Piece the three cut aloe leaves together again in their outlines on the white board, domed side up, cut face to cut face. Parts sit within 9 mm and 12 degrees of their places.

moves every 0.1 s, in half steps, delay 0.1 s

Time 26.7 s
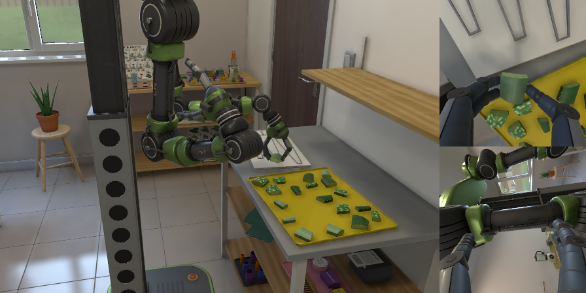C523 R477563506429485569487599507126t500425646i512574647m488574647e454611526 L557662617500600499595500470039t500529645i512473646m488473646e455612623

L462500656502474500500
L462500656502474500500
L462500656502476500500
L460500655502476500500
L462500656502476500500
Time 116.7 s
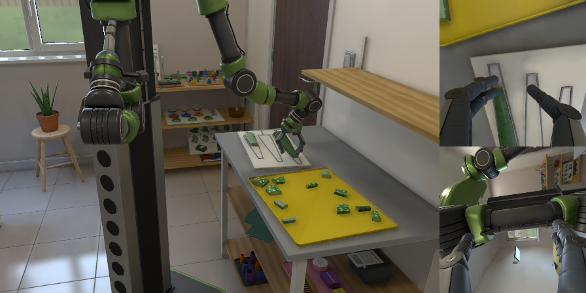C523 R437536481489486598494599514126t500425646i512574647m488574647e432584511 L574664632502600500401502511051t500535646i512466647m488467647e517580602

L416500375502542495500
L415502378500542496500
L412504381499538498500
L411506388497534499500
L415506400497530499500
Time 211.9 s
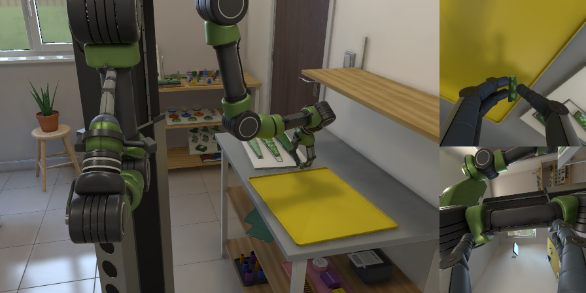C523 R449554427490485598494599514126t500425646i512574647m488574647e444601457 L580662599500600499425501566011t500515645i512486646m488487646e517601545

L442500639501418502500
L446504628501424502500
L453508616501432502500
L459512594501446502500
L467514574502456499500
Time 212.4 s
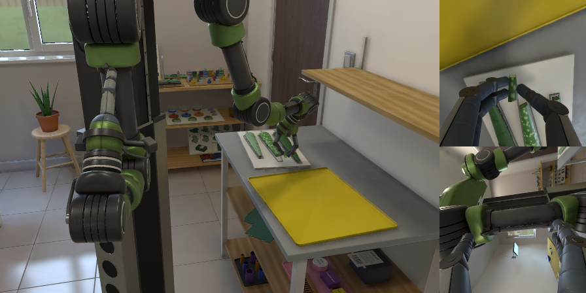C523 R449554427490486598494599514126t500425646i512574647m488574647e444601457 L569663628500600499401500514011t500515645i512486646m488487646e526595563

L477512551502470499500
L486508533502480499500
L491504516
hold
hold
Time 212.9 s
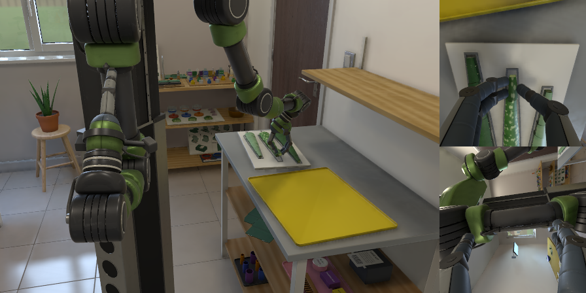C523 R449554427490486598494599514126t500425646i512574647m488574647e444601457 L565666638500600500400500495011t500515645i512486646m488487646e529590573

L499498498500500500500
hold
L499500498
L500510500500502500500
L500520500500504500500
L499524503
L499524503
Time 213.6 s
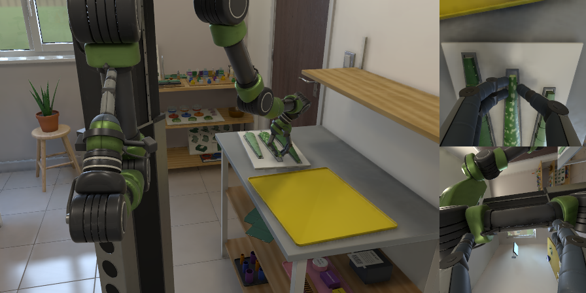C523 R449554427490486598494599514126t500425646i512574647m488574647e444601457 L565668638500600500400500497011t500515645i512486646m488487646e530590574

L497518504
L496514502t500497499i500503499m500503499
Lt500499500i500501500m500501500
L497502499t500501500i500499500m500499500
Lt500502500i500498500m500497500
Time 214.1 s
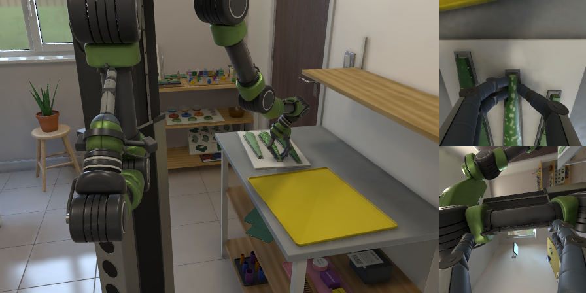C523 R449554427490486598494599514126t500425646i512574647m488574647e444601457 L565672638500600500400500497011t500515645i512486646m488487646e531588576

L499498498t500503500i500496500m500496500
L499482498t500504500i500495500m500495500
L498460501
L491432514502502499500t500511500i500489500m500487500
L483410527504504498500t500519500i500481500m500480500
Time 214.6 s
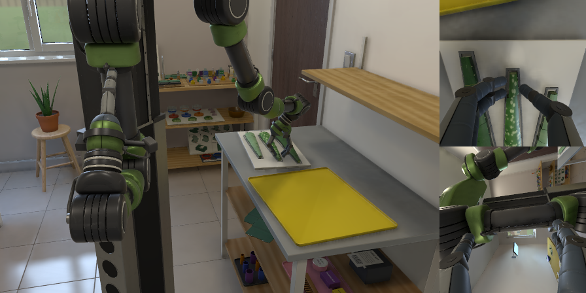C523 R449554427490486598494599514126t500425646i512574647m488574647e444601457 L565668639500600500400500497022t500520645i512481646m488482646e531589575

L473400544509508495500t500525500i500475500m500474500
L469400553512508493500t500527500i500472500m500473500
L468416551513508495500t500528500i500472500m500472500
L472430545512508496500t500528500i500474500m500477500
L479450534i500482500m500482500
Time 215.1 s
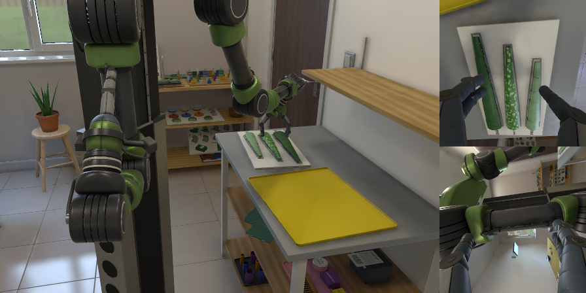C523 R449554427490486598494599514126t500425646i512574647m488574647e444601457 L560648649504600507400504503097t500558646i512444647m488444647e526591574

L485466524504504498500t500512500i500488500m500488500
L490482512t500505500i500493500m500491500
hold
L497496499
hold
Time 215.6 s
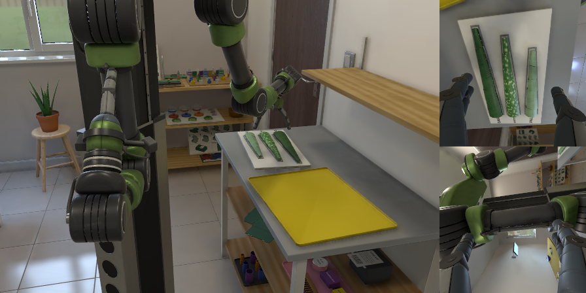C523 R449554427490486598494599514126t500425646i512574647m488574647e444601457 L557642653505599509400504505126t500575646i512426647m488426647e525591575

hold
hold
hold
hold
hold
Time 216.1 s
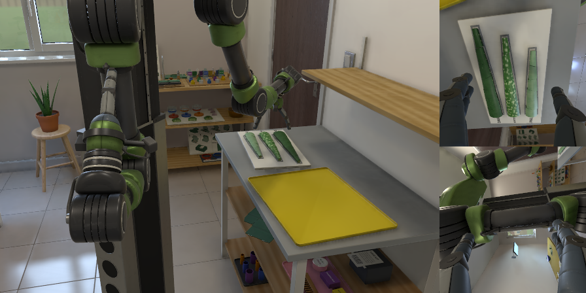C523 R449554427490486598494599514126t500425646i512574647m488574647e444601457 L557642653505599509400504505126t500575646i512426647m488426647e525591575

hold
hold
hold
hold
hold
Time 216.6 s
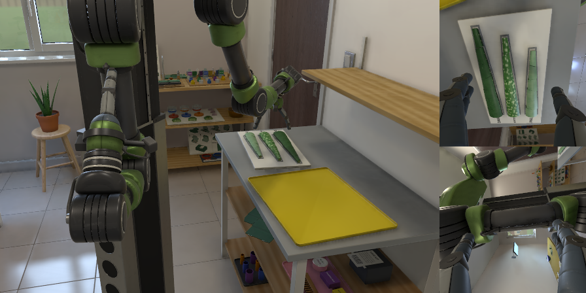C523 R449554427490486598494599514126t500425646i512574647m488574647e444601457 L557642653505599509400504505126t500575646i512426647m488426647e525591575

done
